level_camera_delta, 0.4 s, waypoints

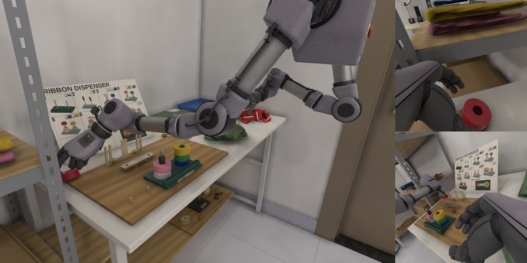R 196 262 933, -22 50 -84, -97 0 26, 29, tips 15 25 125, 22 69 126, 5 69 125, -13 70 122, -33 70 109. L -388 371 655, -42 88 21, 50 3 86, 74, tips 15 -3 124, 25 -91 126, 5 -92 126, -11 -40 66, -27 -37 59. Base. Camera 437, 1 35 94, 100 -3 0

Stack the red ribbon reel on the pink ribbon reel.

R500500500t500500500i500500500m500499500r500500500l500500500 L483529510500500500493t500495500i500504500m500505500r500500500l500500500 B500500500
